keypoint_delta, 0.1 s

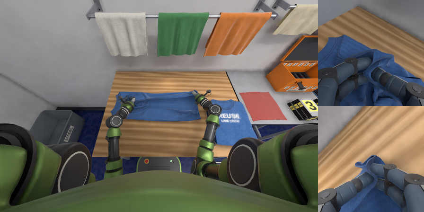R 291 687 507, 0 57 82, 80 49 -34, 0, tips 0 -4 141, 12 7 144, -12 7 144. L -218 640 428, -17 49 85, 92 -24 32, 0, tips 0 4 140, 12 -8 144, -12 -6 144. Base. Head 0 60. Camera 1558, 0 87 50, 100 0 0

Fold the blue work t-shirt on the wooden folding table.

R499491514501503499500503498t500522486i500481490m500480489 L502469529498504499498504498t500478487i500520490m500518490 B500500500
